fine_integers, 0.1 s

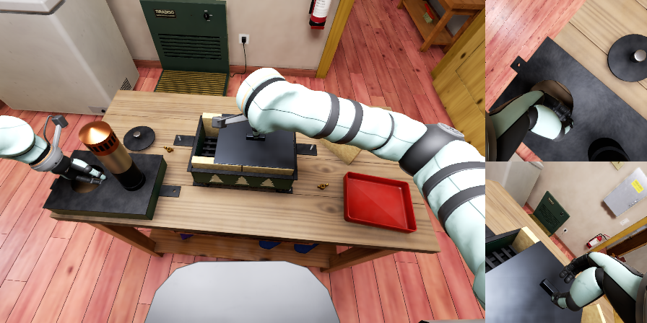R 460 -35 188, 0 0 -100, 100 -9 0, 26, tips 13 20 104, 20 59 105, 6 59 105. L 398 367 60, -9 -83 -55, -4 -55 84, 0, tips 14 -41 100, 20 -51 107, 7 -50 108. Base. Camera 119 2 598, 52 -1 -85, -1 -100 0
46016,-3455,18814,23221,21149,-34,2596,1267,2024,10424,1971,5881,10520,559,5879,10517,39771,36665,5966,21512,-957,-703,0,1417,-4149,9965,2003,-5099,10657,654,-4990,10807,0,0,0

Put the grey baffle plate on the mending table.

45936,-3438,18508,23220,21150,-27,2586,1281,2010,10424,1968,5889,10518,558,5798,10514,39757,36708,6117,21531,-960,-693,56,1526,-4630,9769,1870,-4041,10346,544,-4075,10394,2,5,1
